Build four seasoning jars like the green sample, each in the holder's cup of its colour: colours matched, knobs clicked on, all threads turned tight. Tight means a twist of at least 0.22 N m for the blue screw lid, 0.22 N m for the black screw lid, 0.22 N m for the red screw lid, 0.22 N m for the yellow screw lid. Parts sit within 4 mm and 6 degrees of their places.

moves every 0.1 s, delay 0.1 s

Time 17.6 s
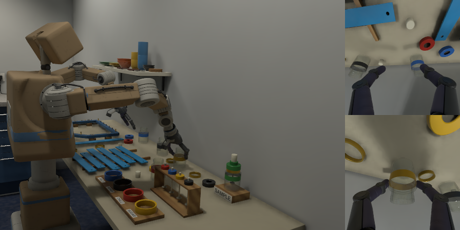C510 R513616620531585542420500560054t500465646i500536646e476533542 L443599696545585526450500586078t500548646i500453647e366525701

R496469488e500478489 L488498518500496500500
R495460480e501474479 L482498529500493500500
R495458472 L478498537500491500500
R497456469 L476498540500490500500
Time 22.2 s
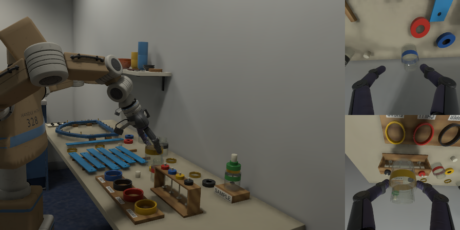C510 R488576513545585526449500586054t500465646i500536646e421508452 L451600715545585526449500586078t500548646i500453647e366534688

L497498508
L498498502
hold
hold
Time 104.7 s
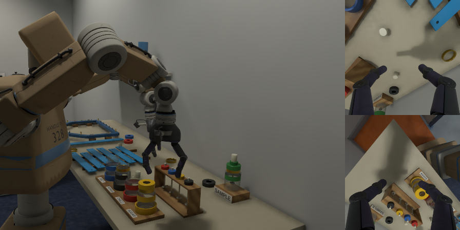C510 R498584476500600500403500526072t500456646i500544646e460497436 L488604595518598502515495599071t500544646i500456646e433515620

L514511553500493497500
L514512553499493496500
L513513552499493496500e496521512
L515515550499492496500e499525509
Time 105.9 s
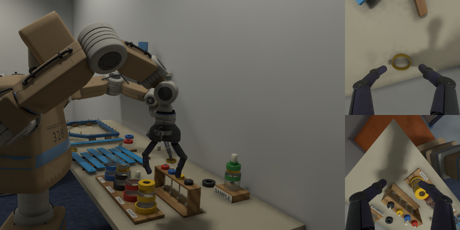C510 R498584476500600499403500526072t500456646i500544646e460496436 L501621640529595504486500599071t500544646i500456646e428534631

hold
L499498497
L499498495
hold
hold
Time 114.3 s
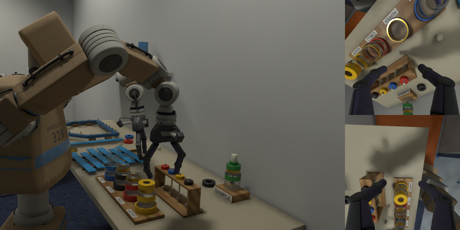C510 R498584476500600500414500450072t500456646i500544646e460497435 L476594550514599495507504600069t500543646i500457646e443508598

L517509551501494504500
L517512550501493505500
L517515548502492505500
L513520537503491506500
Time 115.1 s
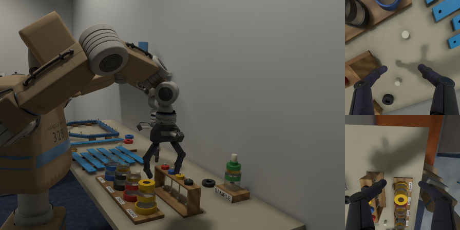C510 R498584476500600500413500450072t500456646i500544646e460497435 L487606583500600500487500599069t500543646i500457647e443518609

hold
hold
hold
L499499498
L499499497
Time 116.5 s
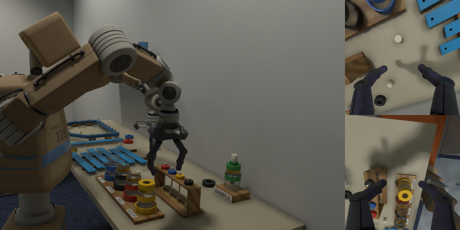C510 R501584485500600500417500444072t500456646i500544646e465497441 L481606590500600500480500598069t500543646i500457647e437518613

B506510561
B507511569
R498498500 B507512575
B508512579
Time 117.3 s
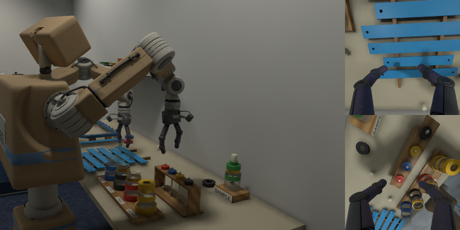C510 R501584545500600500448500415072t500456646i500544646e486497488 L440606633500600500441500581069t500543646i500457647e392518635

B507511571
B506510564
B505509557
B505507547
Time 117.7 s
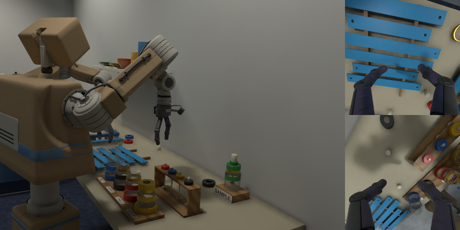C510 R492584573500600500467500406072t500456646i500544646e490497515 L415606646500600500426500567069t500543646i500457647e366518639

B504506538
B503504528
B502502516
hold
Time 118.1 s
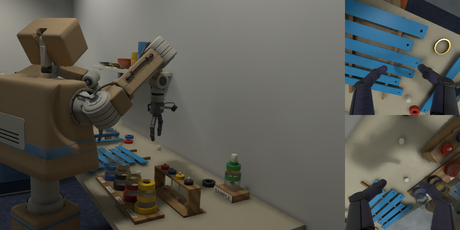C510 R486584585500600500476500403072t500456646i500544646e489497530 L402606651500600500420500560069t500543646i500457647e352518638

hold
hold
hold
hold
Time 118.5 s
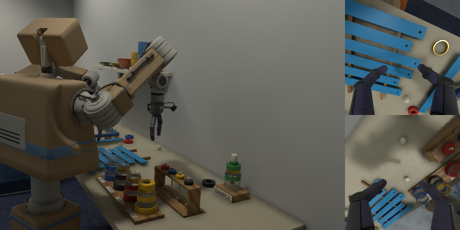C510 R486584586500600500477500403072t500456646i500544646e489497531 L401606651500600500419500559069t500543646i500457647e351518638

R508504496
R518511492e513511499
R530518489e521518496
R537522487e525524495
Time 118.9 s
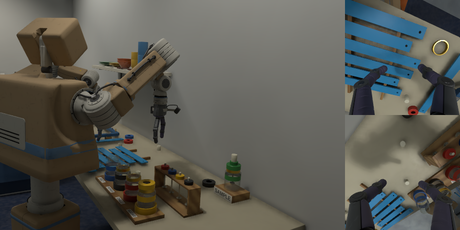C510 R491587585500600500477500403072t500456646i500544646e492499530 L400606651500600500419500559069t500543646i500457647e351518638

R541524485500501500500e524525494
R542525484e523527493
R542525485e519526494
R541525485e517527495
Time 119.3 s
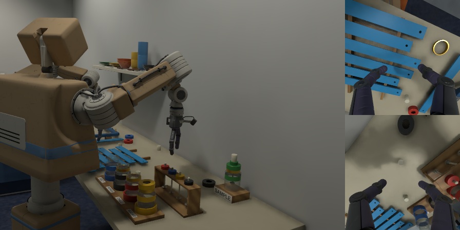C510 R506596580499600500476499403072t500456646i500544646e502509527 L401606651500600500419500559069t500543646i500457647e351518638

R541525485500501499500
R541525486
R541525486e509527501
R540523486e508531503
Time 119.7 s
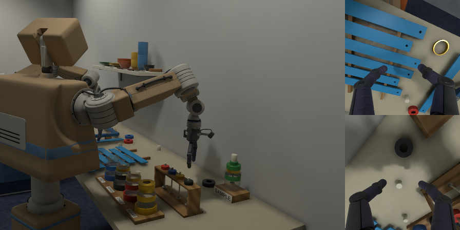C510 R527609574499600499475499403072t500456646i500544646e508519525 L401606651500600500419500559069t500543646i500457647e351518638

R535521487501501499500
R528517489
R518510493
R511506496e496516510
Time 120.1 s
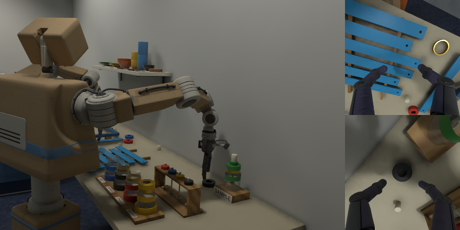C510 R542618570499600500475500403072t500456646i500544646e511530526 L401606651500600500419500559069t500543646i500457647e351518638

R505502498
hold
hold
hold
hold
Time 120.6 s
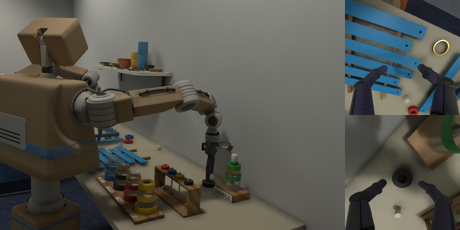C510 R544620569500600500475500403072t500456646i500544646e511533527 L401606651500600500419500559069t500543646i500457647e351518638

hold
R496499499
R495499499
hold
hold
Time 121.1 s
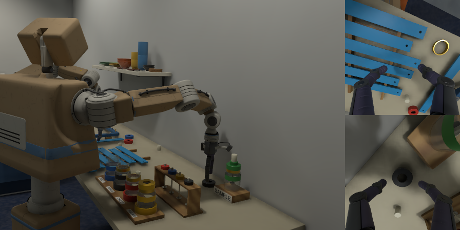C510 R543620570500600500475500403072t500456646i500544646e511533527 L401606651500600500419500559069t500543646i500457647e351518638

hold
R499506499
R500514499
R500516498
R499513498
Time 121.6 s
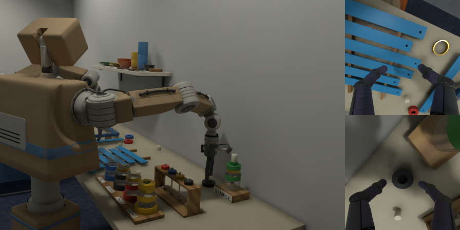C510 R544623570500600500475500403072t500456646i500544646e511535528 L401606651500600500419500559069t500543646i500457647e351518638

R498507498
hold
hold
hold
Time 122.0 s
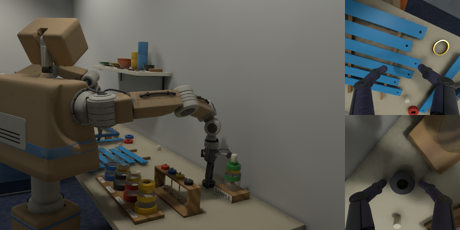C510 R544627570500600500475500403072t500456646i500544646e511538528 L401606651500600500419500559069t500543646i500457647e351518638

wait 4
Rt500512500i500488500
hold
Rt500512500i500488500
Rt500505499i500493499
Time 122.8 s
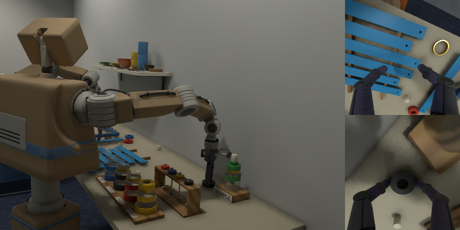C510 R544627570500600500475500403053t500466646i500535647e511538528 L401606651500600500419500559069t500543646i500457647e351518638

Rt500521494i500468490
Rt500537484i500447473
Rt500545477i500439461
hold
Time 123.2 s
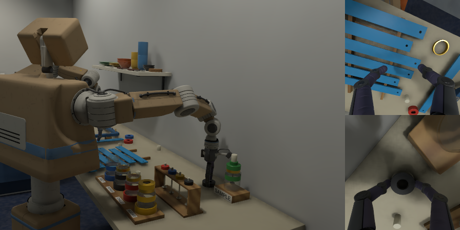C510 R544627570500600500475500403048t500468645i500533646e511538528 L401606651500600500419500559069t500543646i500457647e351518638

R497491498500495500500t500545477i500439460
R493477496500486500500
R483467492500479500500t500544478
R469463487500474500500
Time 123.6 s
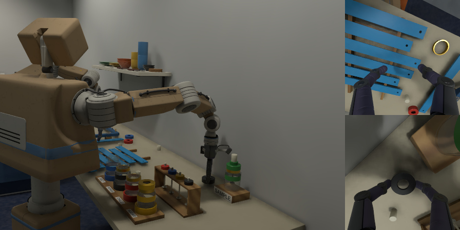C510 R542621569500600500488500401047t500469645i500533646e512534526 L401606651500600500419500559069t500543646i500457647e351518638

R461463483499474500500
R457465482499477500500
R457466483500480501500
R457466483500480501500
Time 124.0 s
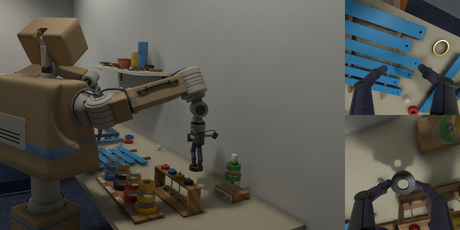C510 R529608563501600500520500402047t500469645i500533646e515520512 L401606651500600500419500559069t500543646i500457647e351518638

R456465484499477501500t500543478i500439461e493474485
R455464486499475501500e489471490
R456462489499474501500e484467493
R458462492499473501500e482469497
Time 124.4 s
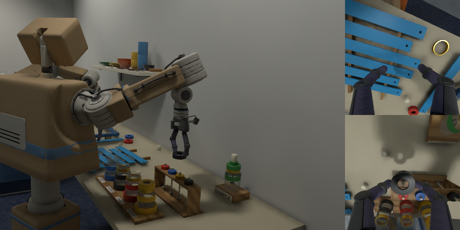C510 R509592555501600501554500416047t500469645i500533646e513509503 L401606651500600500419500559069t500543646i500457647e351518638

R458459496499470501500e479469500
R461457501499469501500e474467503
R462457506499466501500e471467506
R463458511499462501500e470472510
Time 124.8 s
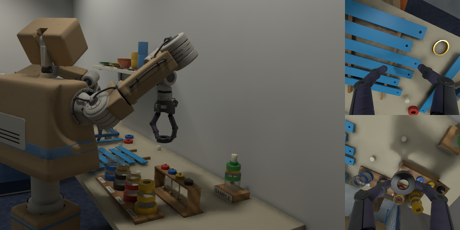C510 R493575554501600501585499447047t500469645i500533646e505496500 L401606651500600500419500559069t500543646i500457647e351518638

R466474513499457501500e477482515
R471499511499453501500e491496519
R479524508499454501500
R487543505500461501500
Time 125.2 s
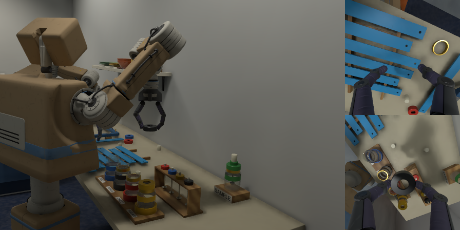C510 R480569559501600500600499509047t500469645i500533646e496488505 L401606651500600500419500559069t500543646i500457647e351518638

R493549502500469501500
R496546499501476501500
R498532498501485501500
R499515498501493501500
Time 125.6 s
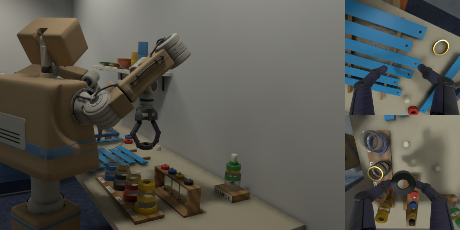C510 R477589560500600499587500550047t500469645i500533646e500495514 L401606651500600500419500559069t500543646i500457647e351518638

hold
hold
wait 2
R500499499
R501499500
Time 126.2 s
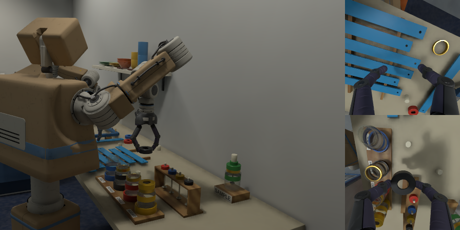C510 R477591560499600500585500553047t500469645i500533646e501498515 L401606651500600500419500559069t500543646i500457647e351518638

R501499500
hold
hold
B499501500
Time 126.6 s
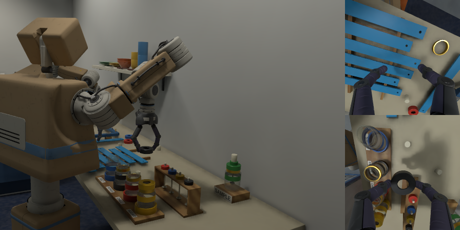C510 R477591560499600500585501552047t500469645i500533646e501498515 L401606651500600500419500559069t500543646i500457647e351518638

B491504499
B478511497
R497498497500500499500 B465517495
B458521494
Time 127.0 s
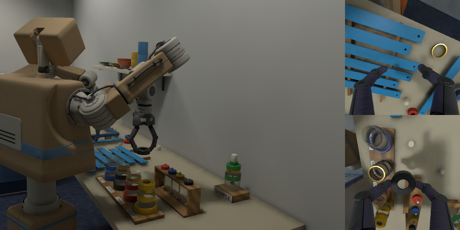C510 R473591557499600500585501552047t500469645i500533646e497498512 L396606648499600500419500559069t500543646i500457647e347518636

R496498499 B459520494
B468516495
B482509497
hold
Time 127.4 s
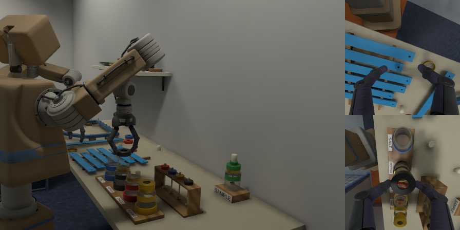C510 R456591547500600500586500551047t500469645i500533646e481498503 L381606639500600500420500560069t500543646i500457647e334518628

hold
hold
R497497497
hold
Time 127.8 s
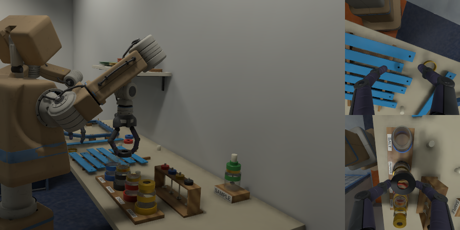C510 R457591547500600500586500550047t500469645i500533646e480498502 L383606640500600500420500560069t500543646i500457647e333518628

hold
hold
hold
hold
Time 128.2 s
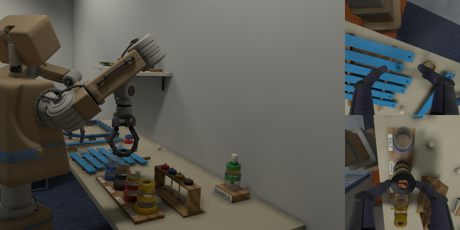C510 R457591547500600500586500551047t500469645i500533646e480498502 L382606640500600500420500560069t500543646i500457647e332518628

hold
R498510497500500499500
R497519496
R497515497501500499500
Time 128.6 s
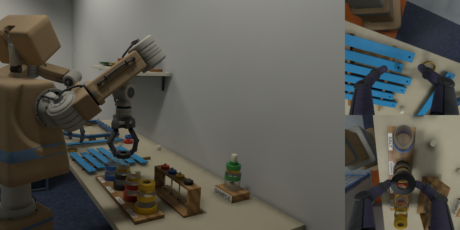C510 R457594546501600500586500551047t500469645i500533646e480498503 L382606639500600500420500561069t500543646i500457647e332518628

hold
R499499498
hold
hold
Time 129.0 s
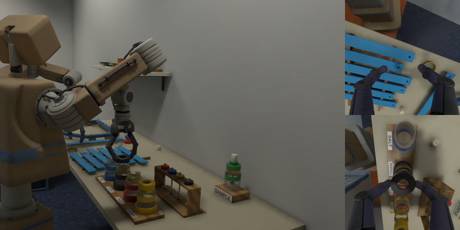C510 R456597546501600501586499551047t500469645i500533646e481500504 L382606640500600500420500561069t500543646i500457647e332518628

hold
R500502500499500500500
R501505500
R500506500
R499506499
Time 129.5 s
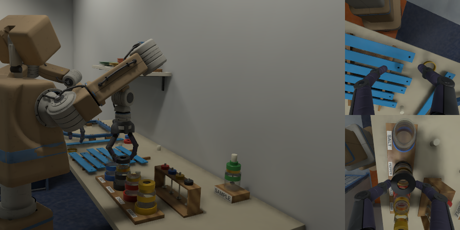C510 R457598546501600499586499551047t500469645i500533646e481501505 L382606640500600500420500560069t500543646i500457647e332518628

R499508499
R499509499
hold
R500501499
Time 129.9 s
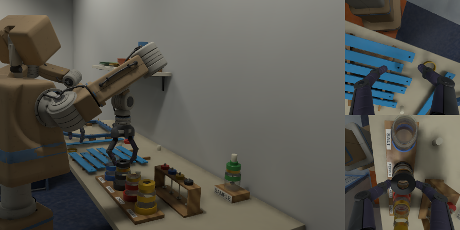C510 R456602546501600499586499551047t500469645i500533646e481503507 L382606640500600500420500561069t500543646i500457647e332518628

hold
hold
R500504500500524500500
R500506500500548500500
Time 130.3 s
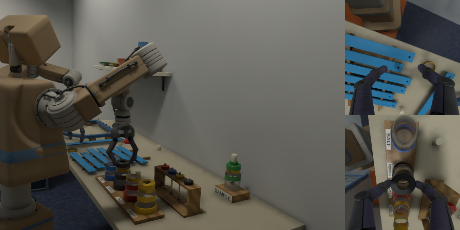C510 R456602546501600500588499548047t500469645i500533646e482504507 L382606640500600500420500560069t500543646i500457647e332518628

R500506500500558500500e503507504
R500506500500558500500t500544478e502506504
R500505500500558500500e503508503
R500505499500560500500e504509503
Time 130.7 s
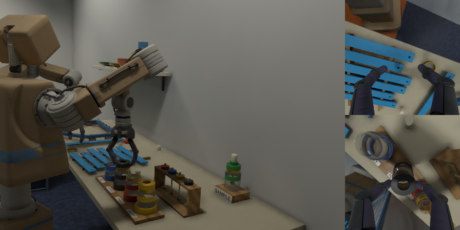C510 R456602547501600499595499468047t500470644i500534646e482505508 L382606640500600500420500560069t500543646i500457647e332518628

R500506499500559500500e505509502
R500506499500560500500e505509502
R500505499500559500500e505510501
R501505499500559500500e505510501
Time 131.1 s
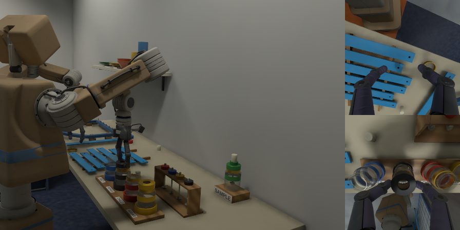C510 R456602547500600499537499407047t500470644i500534646e484507508 L382606640500600500420500561069t500543646i500457647e332518628

R500505498500558500500e505509501
R500505498500560500500e504508501
R500506498500559500500e504508501
R500505498500558500500e504509501
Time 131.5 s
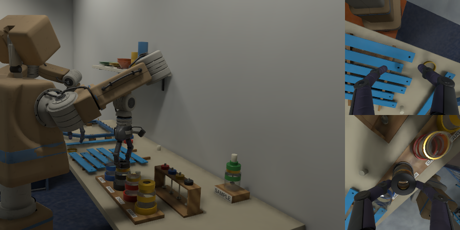C510 R457602547499600500455499411047t500470644i500534646e485509507 L382606640500600500420500561069t500543646i500457647e332518628

R500505498500559500500e504508501
R500506498500560500500e504508501
R499506498500558500500e503507502
R499505498500559500500
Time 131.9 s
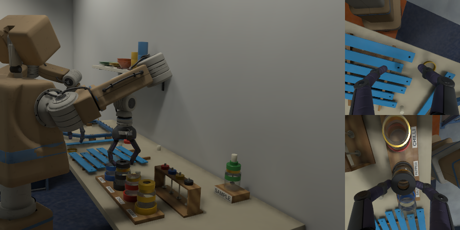C510 R457602547499600500403499474047t500470644i500534646e486511506 L382606640500600500420500560069t500543646i500457647e332518628

R499505498500560500500
R499506498500558500500
R499506499500559500500
R499505499500560500500e501506504
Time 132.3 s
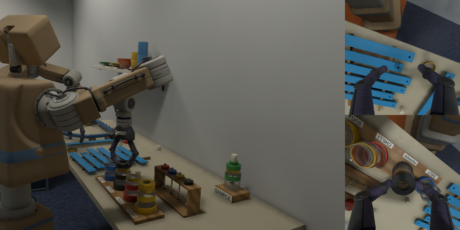C510 R457602546500600501417499556047t500470644i500533646e487513506 L382606639500600500420500560069t500543646i500457647e332518628

R499505499500559500500e499502504
R499506499500559500500e497497504
R499506499500559500500e498499504
R499505499500555500500e499503505
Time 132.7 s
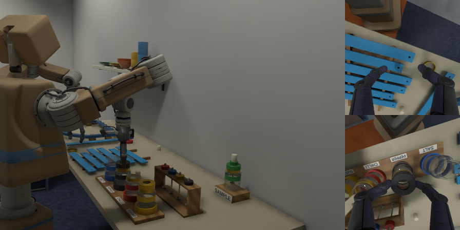C510 R457603546501600501487499599047t500470644i500533646e487512507 L382606639500600500420500561069t500543646i500457647e333518628

R499505499500536500500
R500505499500514500500
R500505499
hold
